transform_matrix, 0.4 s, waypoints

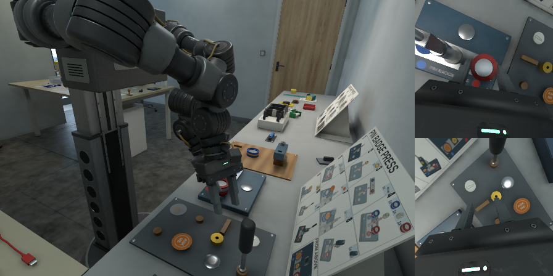R 582 -211 95, 32 -15 -93, -43 -90 0, 46. L 506 -72 50, 51 9 -85, 17 -99 0, 55. Base. Camera 724 -625 451, -40 83 -38, 89 45 3
right matrix: 0.846 -0.426 0.321 0.582 -0.398 -0.905 -0.152 -0.211 0.355 0.001 -0.935 0.095; gripper: 0.046
left matrix: 0.842 0.168 0.512 0.506 0.144 -0.986 0.086 -0.072 0.519 0.001 -0.855 0.050; gripper: 0.055
base: 0.000 0.000 0.000

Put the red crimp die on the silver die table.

right matrix: 0.845 -0.427 0.323 0.581 -0.399 -0.904 -0.152 -0.210 0.357 0.000 -0.934 0.095
left matrix: 0.842 0.168 0.513 0.507 0.144 -0.986 0.085 -0.071 0.520 0.002 -0.854 0.045; gripper: 0.069
